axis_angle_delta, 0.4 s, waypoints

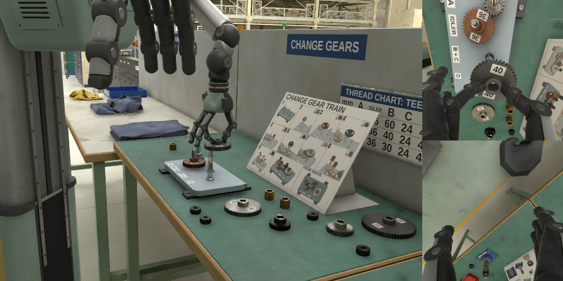R 374 -395 423, 0 0 -100, 0 100 0, 126, tips 0 -75 145, 23 74 147, 0 74 147, -23 74 147. L 233 414 144, 0 0 -100, 76 65 0, 21, tips 0 21 144, 23 -78 145, 0 -18 146, -23 -78 145. Base. Camera 553 -763 450, -27 93 -25, 96 28 2

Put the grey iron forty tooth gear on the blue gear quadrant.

right position: 0.1 -0.1 -0.1
left position: -2.5 1.6 -0.6; rotation: 0.62 -0.04 -0.78 0.7; gripper: 0.6; thumb: 0.0 -2.9 -1.5; index: 0.0 0.0 0.0; middle: 0.0 4.1 -2.5; ring: 0.0 -0.1 0.0
base: 0.0 0.0 0.0
